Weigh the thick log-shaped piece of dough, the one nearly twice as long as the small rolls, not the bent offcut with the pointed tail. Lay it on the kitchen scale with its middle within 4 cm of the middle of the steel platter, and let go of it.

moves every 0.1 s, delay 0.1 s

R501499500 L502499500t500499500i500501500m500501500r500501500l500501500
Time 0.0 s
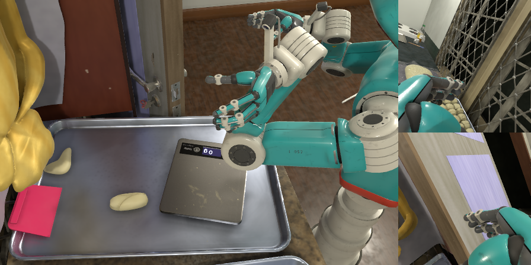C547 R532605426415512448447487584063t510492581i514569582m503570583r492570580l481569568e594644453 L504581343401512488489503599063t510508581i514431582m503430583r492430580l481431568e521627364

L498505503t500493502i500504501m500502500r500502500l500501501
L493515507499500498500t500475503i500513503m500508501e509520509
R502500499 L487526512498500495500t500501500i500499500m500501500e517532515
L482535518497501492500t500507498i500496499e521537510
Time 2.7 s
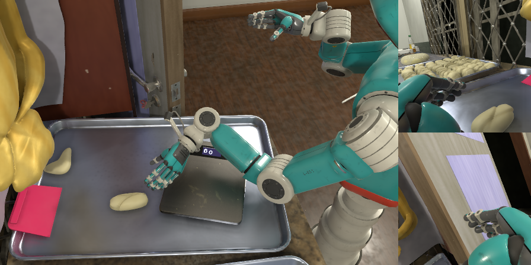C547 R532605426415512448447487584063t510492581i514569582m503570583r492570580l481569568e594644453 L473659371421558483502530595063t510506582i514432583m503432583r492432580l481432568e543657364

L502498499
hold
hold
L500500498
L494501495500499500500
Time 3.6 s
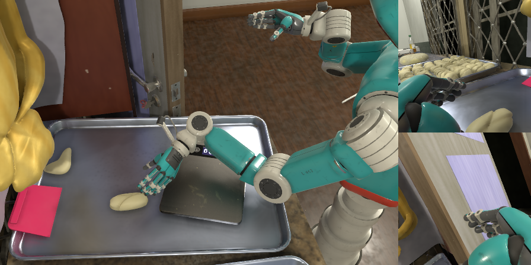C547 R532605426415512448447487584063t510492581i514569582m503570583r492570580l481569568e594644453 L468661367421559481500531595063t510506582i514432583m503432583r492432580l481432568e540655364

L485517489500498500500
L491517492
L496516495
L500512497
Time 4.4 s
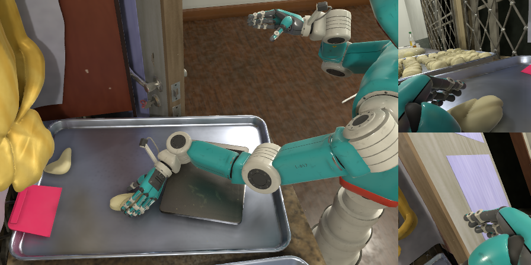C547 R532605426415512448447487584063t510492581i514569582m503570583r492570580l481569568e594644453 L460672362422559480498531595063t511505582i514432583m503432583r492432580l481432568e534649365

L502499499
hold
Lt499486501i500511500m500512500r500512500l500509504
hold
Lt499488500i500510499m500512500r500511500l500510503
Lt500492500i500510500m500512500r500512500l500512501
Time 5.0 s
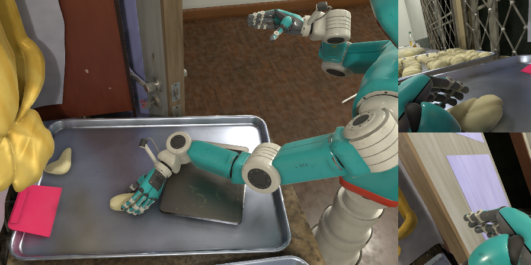C547 R532605426415512448447487584063t510492581i514569582m503570583r492570580l481569568e594644453 L460673362422559480499531595044t510496583i514441583m503441583r492441580l481439571e534649365

Lt500488499i500512500m500512500r500512500l500511500
Li500512500r500511500l500509499
Lt500493498i500502499m500502499r500505500
Lt500492498i500502499m500503499r500505499l500505500
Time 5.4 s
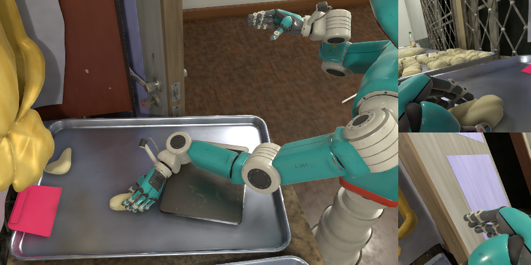C547 R532605426415512448447487584063t510492581i514569582m503570583r492570580l481569568e594644453 L460673362422559480498531595023t510486582i514454583m503453583r492454581l482453572e534649365

L502497499i500502499
L502493499t500493499
L503487499r500503500
L504481500
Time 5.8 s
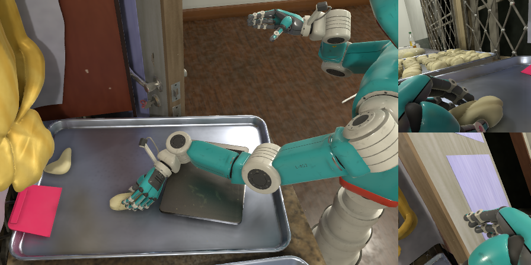C547 R532605426415512448447487584063t510492581i514569582m503570583r492570580l481569568e594644453 L460672362422559480499531595020t511484582i514454582m503454583r491456580l481457572e534649365

L506477501
L510475501500501500500
L514477501500503500500
L517483502500504500500m500502499e509511491
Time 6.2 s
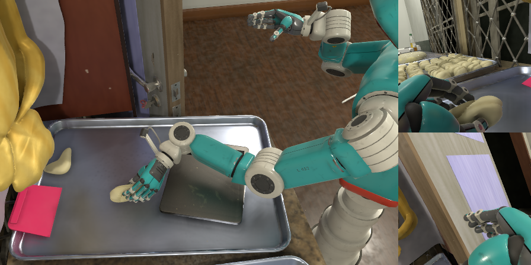C547 R532605426415512448447487584063t510492581i514569582m503570583r492570580l481569568e594644453 L461663363422559480499531595018t511483582i514455582m503454583r491457581l481458572e536652363

L518490502501504500500r501502499e509510492
L516495502500503500500
L511498501500502500500
L506499500r500502500
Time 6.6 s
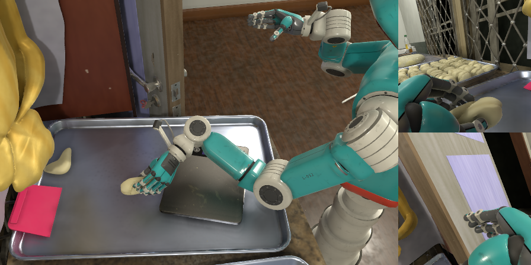C547 R532605426415512448447487584063t510492581i514569582m503570583r492570580l481569568e594644453 L468659364421560485504530595017t511482582i514455582m502455582r492458580l481458572e541656360

hold
hold
L501500500
R502496499e502494503
R502491499e504486506 Le500492502
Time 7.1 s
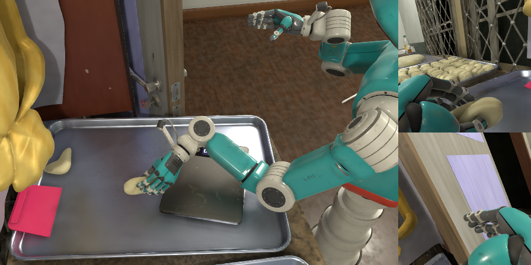C547 R532605426415512448447487584063t510492581i514569582m503570583r492570580l481569568e594644453 L469659364421560485505530595017t511482582i514455582m502455582r492458581l481458572e542657360

R502487500e505481507 Ll500501500e501487501
R501485500e505479506 Le501484501
R501483500e505478504 Le501482502
R501483499e504478503 Le501481502
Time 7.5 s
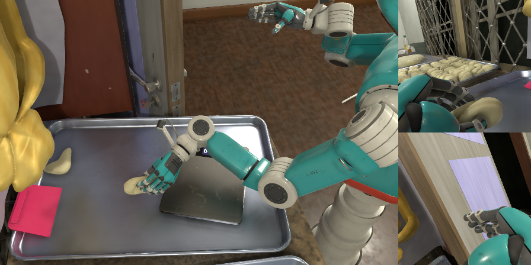C547 R532600426415512448447487584063t510492581i514569582m503570583r492570580l481569568e595637455 L469659364421560485505530595016t511481582i514455582m502455582r492459581l481458572e543653359

R501484499e504480503 Le500482502
R501487500e503484503 L502499500e499486502
R501492500e502490502 L502498500e499491502
Re501495502
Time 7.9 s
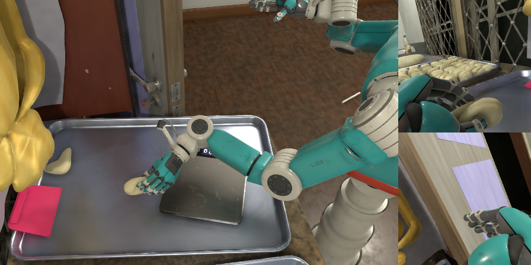C547 R532593426415512448447487584063t510492581i514569582m503570583r492570580l481569568e597629457 L469659364421560485505530595016t511481582i514455582m502455582r492459581l481459572e543646360

hold
hold
hold
L510496500500502500500
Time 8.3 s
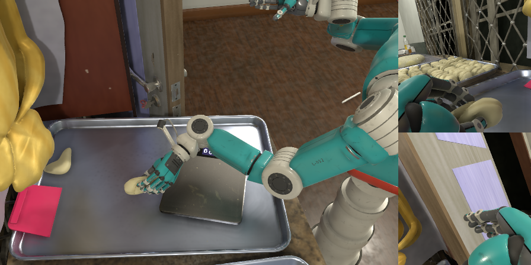C547 R532593426415512448447487584063t510492581i514569582m503570583r492570580l481569568e597627457 L469659364421560485505530595016t511481581i514455582m502455582r492459581l481459572e543646360

L521494502500504500500e511508487
L532494505500506500500e519512482
L540496507500508499500
L545499508500509499500
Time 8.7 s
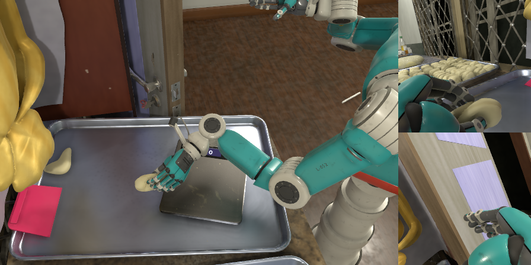C547 R532593426415512448447487584063t510492581i514569582m503570583r492570580l481569568e597627457 L477657365420560489510530595015t511481581i514455582m502455582r492459581l481459572e548649355

L545502508500509499500
L540507507500510499500
L533511505500510499500
L523515503500507500500t500496499
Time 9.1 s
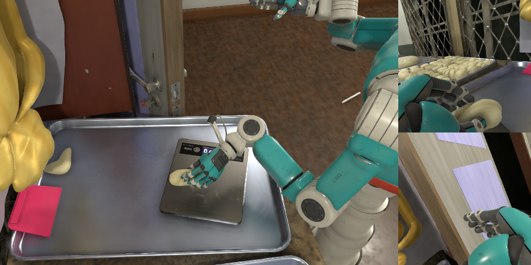C547 R532593426415512448447487584063t510492581i514569582m503570583r492570580l481569568e597627457 L494658369421561501524530593015t511481581i514455582m502455582r492459581l481459572e562654348

L514516501500505500500
L506514501
L503510500i500502500m500502500
L501505499
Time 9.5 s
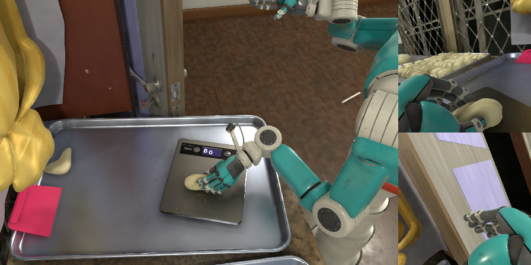C547 R532593426415512448447487584063t510492581i514569582m503570583r492570580l481569568e597627457 L501665370421561507531530590015t511480581i514455582m502455582r492459581l481459572e568655344

L501502499
Lr500502499l501501500
hold
hold
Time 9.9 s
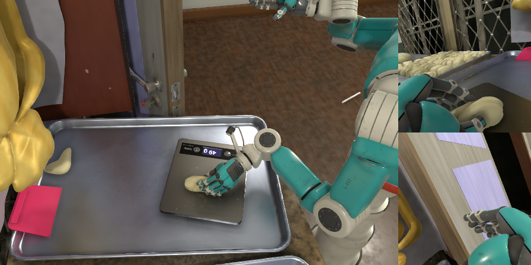C547 R532593426415512448447487584063t510492581i514569582m503570583r492570580l481569568e597627457 L501666370421561507531530590014t511480581i514456582m502456582r492459581l481459572e569655344

L501498499t499499500i500499500m500499500r500499501l500498500
L501497499t499510502i500489502m500489502r500487502l499487501
L501496500t499523501i500479501m500478501r500477501l499478498
L500494500t500525499i500478499m500477499r500474499l500477495
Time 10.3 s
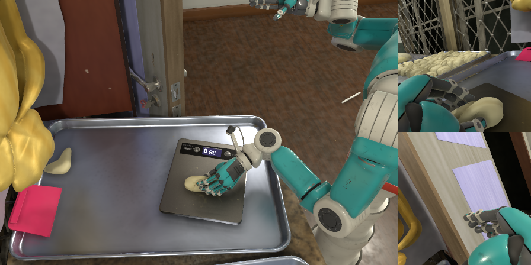C547 R532593426415512448447487584063t510492581i514569582m503570583r492570580l481569568e597627457 L501666370421561507531530590019t510482582i514453583m502453583r491456582l481455573e569655344

L501491499t500518498l501488496
L502487499l501493497
L505481499m500498500e496500499
L508475499
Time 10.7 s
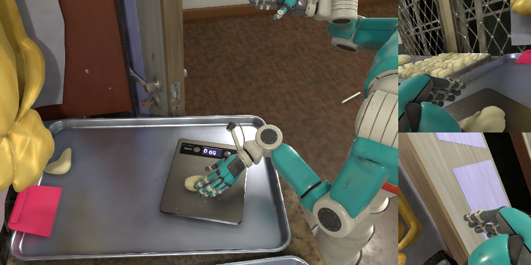C547 R532593426415512448447487584063t510492581i514569582m503570583r492570580l481569568e597627457 L501663370421561507531530590063t510506582i514432582m502431582r491431581l481434569e568655344

L513473499
L516474498
L518478498
L518483498
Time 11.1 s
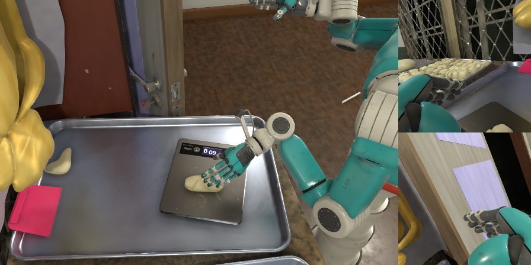C547 R532593426415512448447487584063t510492581i514569582m503570583r492570580l481569568e597627457 L506652370421561507531530590063t510508581i514431582m502430583r491430581l482432568e569655344

L516488498
L512492498
L507496499
hold
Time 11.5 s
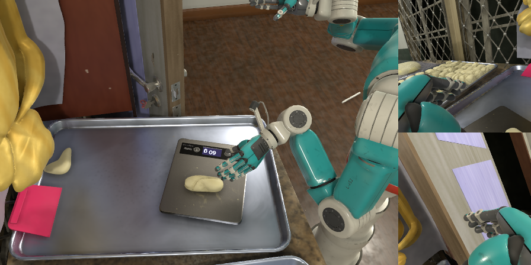C547 R532593426415512448447487584063t510492581i514569582m503570583r492570580l481569568e597627457 L512646369421561507531530590063t510508581i514431582m502430583r491430581l482432568e571655344

hold
hold
hold
hold
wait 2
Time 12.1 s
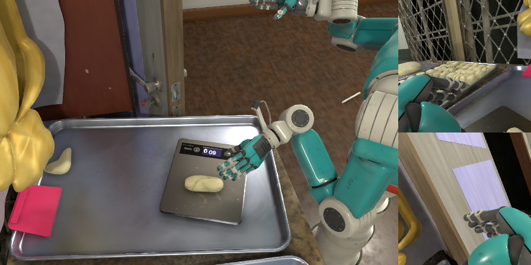C547 R532593426415512448447487584063t510492581i514569582m503570583r492570580l481569568e597627457 L513646369421561507531530590063t510508581i514431582m502430583r491430581l482432568e572655344

hold
hold
hold
hold
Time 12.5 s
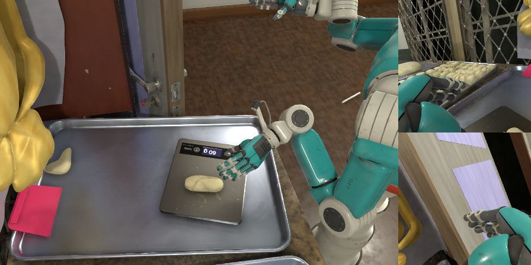C547 R532593426415512448447487584063t510492581i514569582m503570583r492570580l481569568e597627457 L513646369421561507531530590063t510508581i514431582m502430583r491430581l482432568e572655344

hold
hold
hold
hold
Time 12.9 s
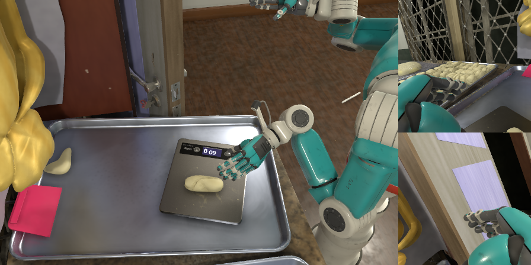C547 R532593426415512448447487584063t510492581i514569582m503570583r492570580l481569568e597627457 L513646369421561507531530590063t510508581i514431582m502430583r491430581l482432568e572655344

hold
hold
hold
hold
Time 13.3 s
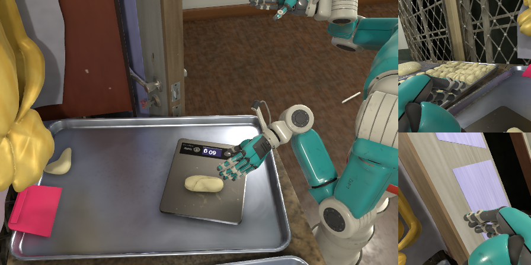C547 R532593426415512448447487584063t510492581i514569582m503570583r492570580l481569568e597627457 L513646369421561507531530590063t510508581i514431582m502430583r491430581l482432568e572655344

done
